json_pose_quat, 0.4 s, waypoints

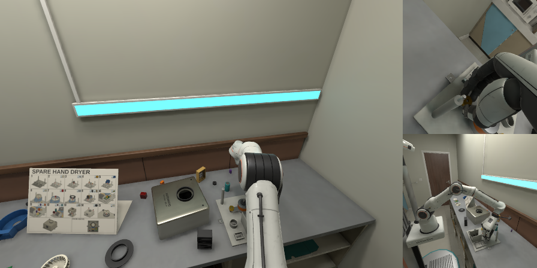R 559 -281 46, 0 0 -100, -96 -27 0, 13, tips 15 48 175, 34 82 177, 9 83 178, -15 61 79, -31 60 72. Base. Camera 32 134 776, 86 -21 -47, -24 -97 0
{"arm": {"position": [0.559, -0.281, 0.046], "rotation": [0.000, -0.796, 0.605, 0.001], "gripper": 0.013, "thumb": [0.015, 0.048, 0.175], "index": [0.034, 0.082, 0.177], "middle": [0.009, 0.083, 0.178], "ring": [-0.015, 0.061, 0.079], "little": [-0.031, 0.060, 0.072]}, "base": [0.000, 0.000, 0.000]}

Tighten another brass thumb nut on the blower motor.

{"arm": {"rotation": [-0.001, -0.741, 0.672, 0.002], "gripper": 0.000, "thumb": [0.032, 0.090, 0.157], "index": [0.030, 0.065, 0.169], "middle": [0.008, 0.063, 0.168], "little": [-0.030, 0.059, 0.073]}}
